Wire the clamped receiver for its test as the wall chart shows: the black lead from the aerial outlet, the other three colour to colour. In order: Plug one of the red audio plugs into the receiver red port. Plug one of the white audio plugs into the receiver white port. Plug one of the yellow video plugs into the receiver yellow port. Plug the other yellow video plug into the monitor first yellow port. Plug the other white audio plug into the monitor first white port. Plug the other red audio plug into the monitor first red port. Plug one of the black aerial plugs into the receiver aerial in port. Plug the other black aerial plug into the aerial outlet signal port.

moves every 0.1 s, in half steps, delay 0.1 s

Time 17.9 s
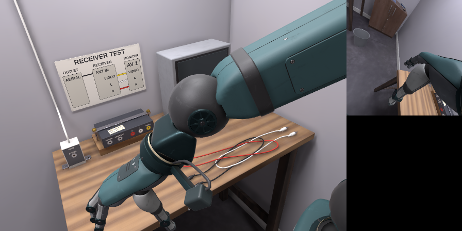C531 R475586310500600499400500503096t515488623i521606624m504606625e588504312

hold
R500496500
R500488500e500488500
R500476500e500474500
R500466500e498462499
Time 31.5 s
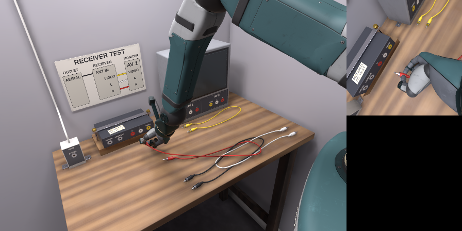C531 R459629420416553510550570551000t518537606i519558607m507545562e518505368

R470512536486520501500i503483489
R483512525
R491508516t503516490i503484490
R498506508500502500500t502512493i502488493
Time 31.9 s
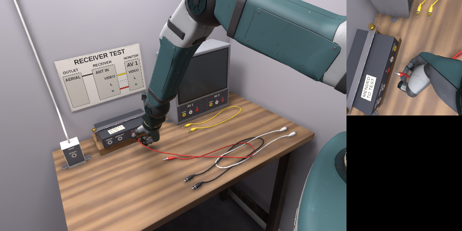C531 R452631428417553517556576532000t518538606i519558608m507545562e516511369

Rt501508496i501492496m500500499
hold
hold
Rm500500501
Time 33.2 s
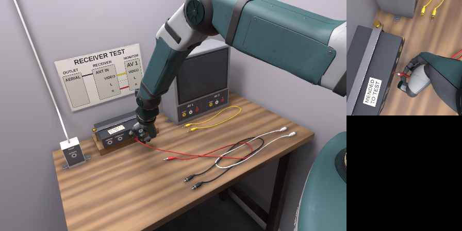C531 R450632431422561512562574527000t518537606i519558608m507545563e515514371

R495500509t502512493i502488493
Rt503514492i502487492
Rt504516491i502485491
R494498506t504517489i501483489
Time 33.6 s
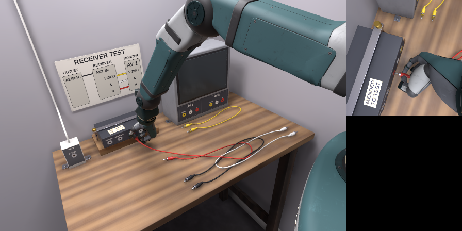C531 R450632432422562512562574527000t516538606i520559608m507545563e515515371

Rt505518489
hold
hold
R498500499
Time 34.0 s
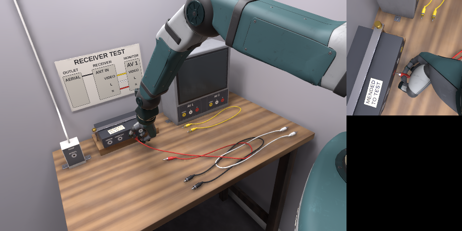C531 R450632432422561512562574527000t516538605i519559608m507545563e515515371

R502500492
R508500486
R509500484t504514492i502486491
R505498491500498500500t503510495i501489494m500500499
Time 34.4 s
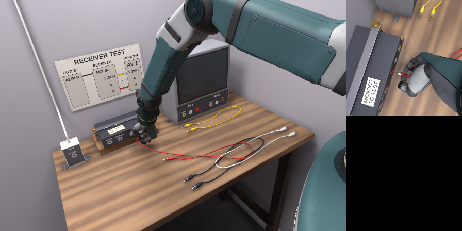C531 R450632431422561512562574527000t517538606i519559608m507545563e515514370

Rt503508496i501492495
hold
hold
hold
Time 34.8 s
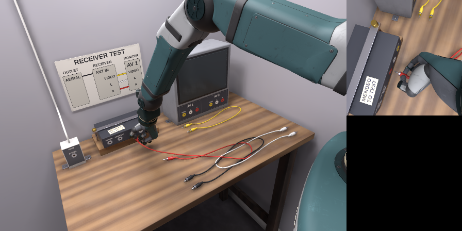C531 R451631430422561512562574527000t519537606i518558608m507545562e515513370

hold
hold
R496502502500494496500t501509496i502491495m500500501
R493502508499486493500t501509495
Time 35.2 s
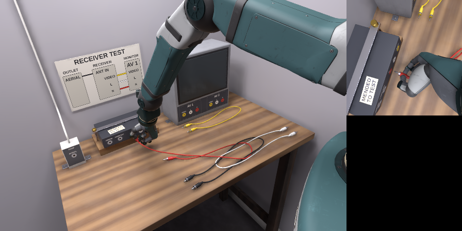C531 R451632429422562511562573528000t519537606i519558608m507545562e515513370

R494502510501488494500
R495500509t501510495i501490494
R496500507
R495500509
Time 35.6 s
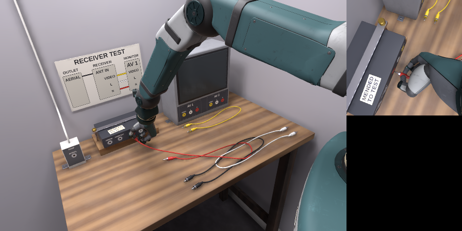C531 R450632431424564506562571532000t518537606i518558608m507545563e515515371

R496500507t502510495
R496498507i502489494
Rt503513493i503487493
R496500507t503514492i503486492
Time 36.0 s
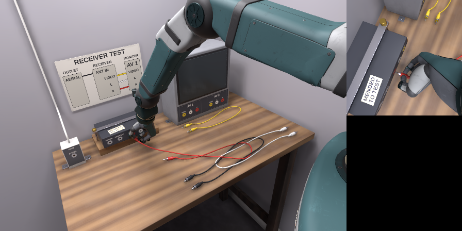C531 R449632432424564506563571532000t517538606i518558608m507545563e515516371

Rt504516490i504484490
Rt504518489i504483489
R495498504
R498498499
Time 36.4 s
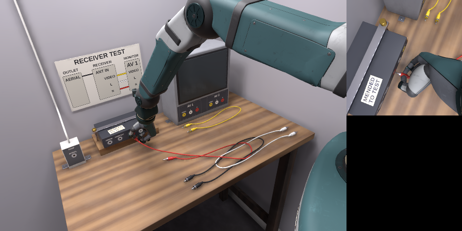C531 R449632432424564506563571532000t517538606i518558608m507545563e515516371

R504500493
R507500488
R509500484500498500500t503514492i503486491
Rt502510495i502490494m500500499
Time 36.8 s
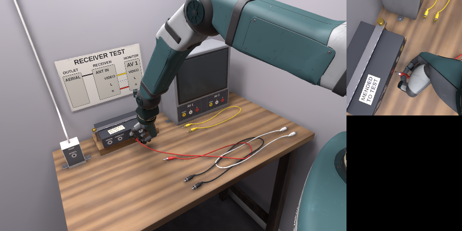C531 R450632430423564506562571532000t518538606i518558608m507545563e515515371

Rt502507496i501492495
R500498500498500499500
hold
hold
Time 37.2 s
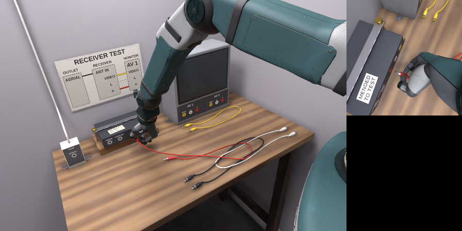C531 R451632429424565506563571532000t518537606i518558607m507545562e515514370

hold
R497498505
R495496509
R495498509502498501500t502509496i502491495m500500501
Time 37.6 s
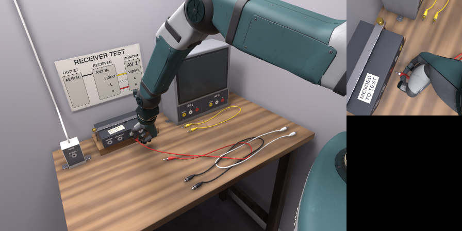C531 R450632430424565506563571532000t518537606i518558607m507545562e515514370

R495498509
R495498509500500500500
R498500508
R498502508
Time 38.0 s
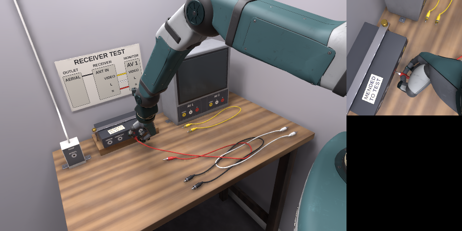C531 R449631432424564506562571533000t518537606i519558607m507545563e515515371

R496500507
Rt502511494i502489494
Rt502513492i502487492
Rt503515491i503485491
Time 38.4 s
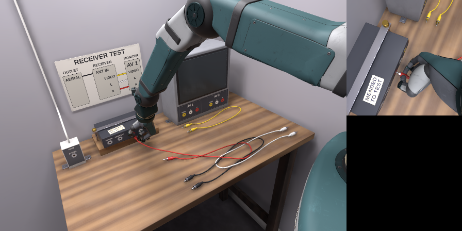C531 R449631432424565506562571533000t518537606i520558608m507545563e515516371

Rt503517490i502483489
Rt503518489i501482487
Ri504484489
hold
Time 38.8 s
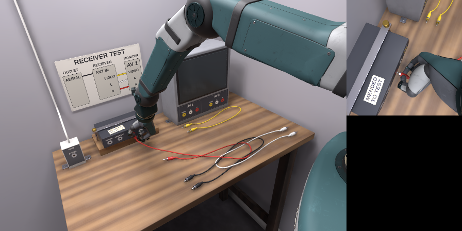C531 R449631433424564506562571533000t518538606i518558608m507545563e515516371

hold
R497500505
R495500509
R493500512
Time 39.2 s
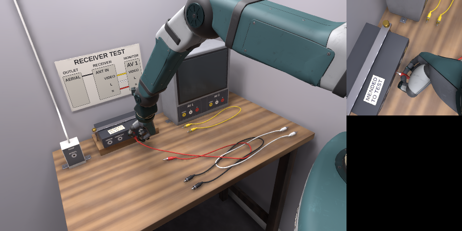C531 R449631433424565506562571533000t517538606i518558608m507545563e515516371

R494500510
R493500512
R492500514
R492498514
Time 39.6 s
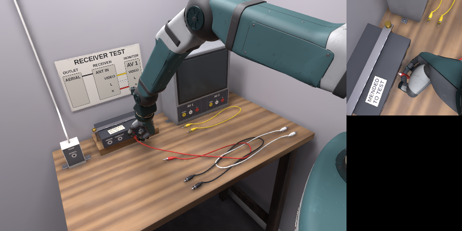C531 R448631434424565506563571533000t516538606i518558608m507545563e515517372

R490498513
R490498513
R492498514
R494500510
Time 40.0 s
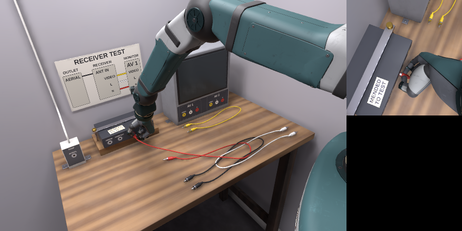C531 R448631435424565506563571533000t516538605i518558608m507545563e515518372

R495502509
R492502509
hold
R491500511
hold
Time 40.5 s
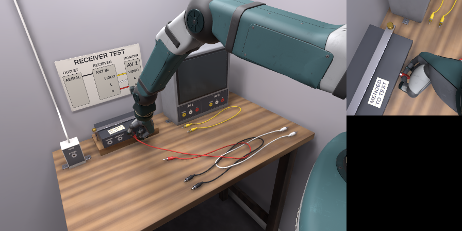C531 R448631435424565506563571533000t515538605i518558608m507545563e515519372

hold
R492500509
R494500506
R496500502
R498500499
R499500497
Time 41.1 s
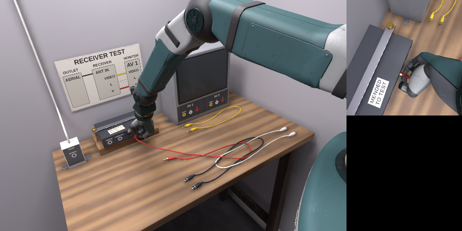C531 R448631435424565506562571533000t516538606i518558608m507545563e515518372

R502500497
R502500497
Rt503514492i503487492
hold
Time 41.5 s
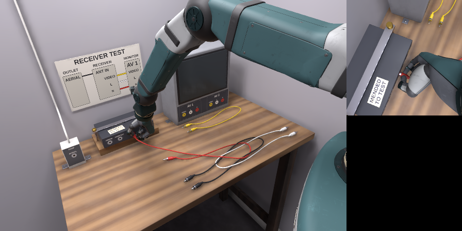C531 R448631435424564506562571533000t517538606i518558608m507545563e515517372

Rt502516490i503485490
Rt502513493i503488493
Rt501505498i501495498
Rt500499500i498500500
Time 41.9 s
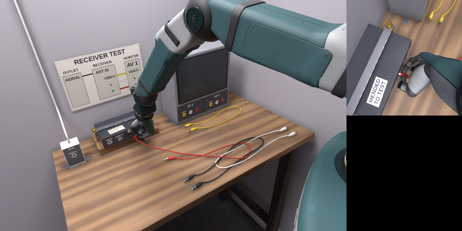C531 R448631434424565506563571533000t518537606i524559609m507545563e515517372

Rt499496501i495502499
Rt499494501i498504499
Rt500492500i499507499m500499505
Rt500494500i498506499m500498507
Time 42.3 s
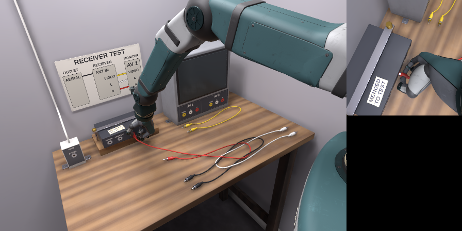C531 R448631434424565506562571533006t517533607i519562608m507545563e515517372

Ri499503500m500498507
Rm499500506
R505496498m499500505
R512492495
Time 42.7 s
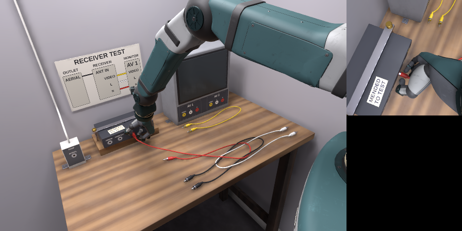C531 R448631434424565506562571533012t517528607i517566608m506543572e515517372

R523482488500502500500
R535470483
R550462478501498498500
R565458475504492498500
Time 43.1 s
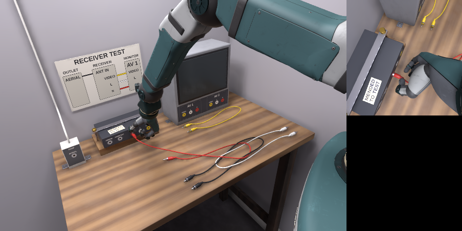C531 R454626432424565507563571533012t517528607i518566608m506543574e517511371

R587470480509484496500
R606486491514476492500
R620500499516470488500
R626506505520468486500
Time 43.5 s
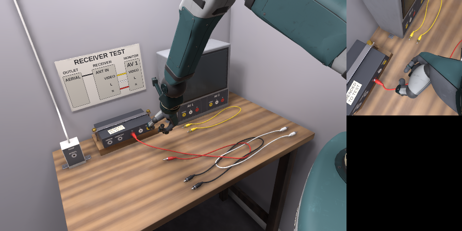C531 R471621428426567503561566544012t517528607i518566608m506543574e526497370

R630508505521468484500
R630508505519470483500
R630510505518472480500
R632510506519472479500
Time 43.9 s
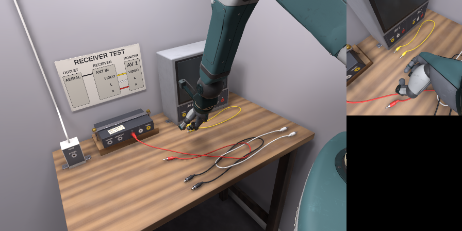C531 R502623428435576496554549569012t517528607i518566608m506543574e538491373

R632510506517474478500
R632510506517474475500
R632508506515474474500
R630508505513476473500
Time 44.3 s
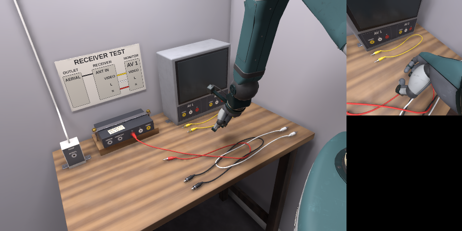C531 R530626429450587495545531584012t517528607i518566608m506543574e552489377

R633510504514478471500
R631510503512478470500
R631510503509476468500
R633510504508476465500
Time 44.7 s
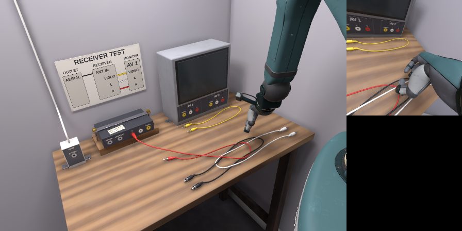C531 R559628430471596497535514593012t517528607i518566608m506543574e566489380

R631510503506478465500
R631510503506478465500
R625510502504478465500
R616510502501480466500
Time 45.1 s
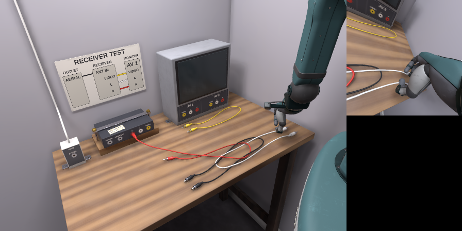C531 R587630431497600499520502598012t517528607i518566608m506543574e581491381

R589506502500486475500
R557504500500490484500
R531502499
R513500498499498497500
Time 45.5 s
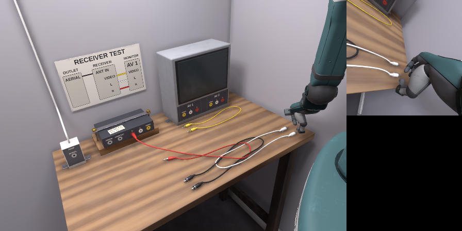C531 R603632431513599499510500599012t517528607i518566608m506543574e590494381

hold
hold
R498510503t500498500i500502500
R495520509
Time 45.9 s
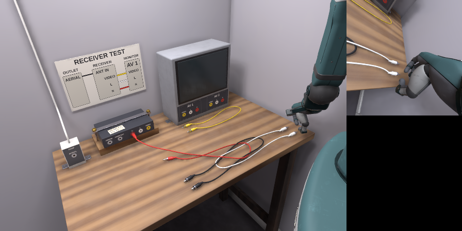C531 R604632431514599499510500599012t517528607i518566608m506543574e591494380

R492530514500498500500t500498500
R491538516501496498500
R494536510
R497528505
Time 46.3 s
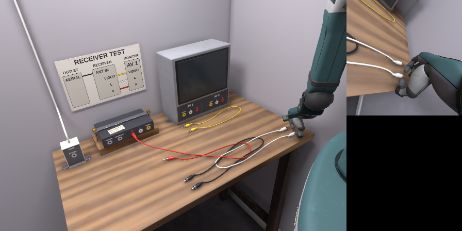C531 R603639434514599499508500600015t517526607i518568608m506543574e591499384

R499518502
R500512500
hold
hold
